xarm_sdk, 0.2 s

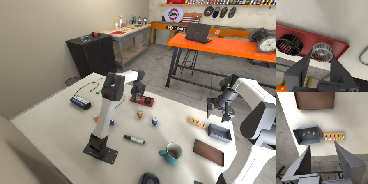R 399 -297 127, -1 1 -100, 5 100 1, 75. L 528 229 23, 28 -3 -96, -1 100 -3, 59. Camera -80 26 653, 71 23 -66, 31 -95 0
right.set_servo_cartesian([398.7, -297.4, 127.2, 179.3, -0.8, 177.2])
right.set_gripper_position(850)
left.set_servo_cartesian([528.3, 229.2, 22.9, -178.2, 16.5, -179.0])
left.set_gripper_position(667)

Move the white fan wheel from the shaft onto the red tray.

left.set_servo_cartesian([528.0, 229.2, 22.3, -178.2, 16.5, -179.0])
left.set_gripper_position(845)
